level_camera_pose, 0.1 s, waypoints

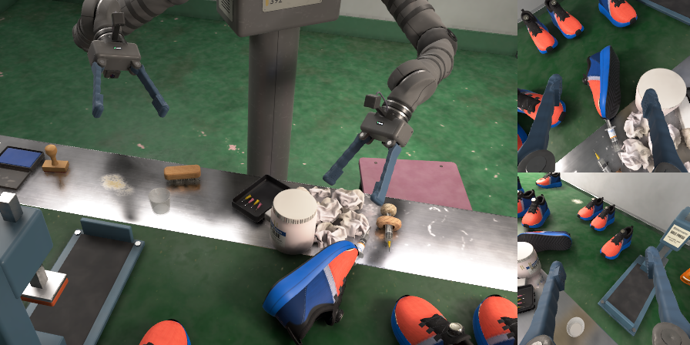R -239 626 893, 36 38 -85, -81 -32 -49, 124. L 212 740 797, -49 61 -62, -55 34 76, 124. Camera 956, 2 66 75, 100 -3 0
R440656473536538415419468451124 L553685449451561438445534576124

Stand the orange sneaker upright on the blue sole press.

R440656473537538415419468451124 L548695439457563435442536573124
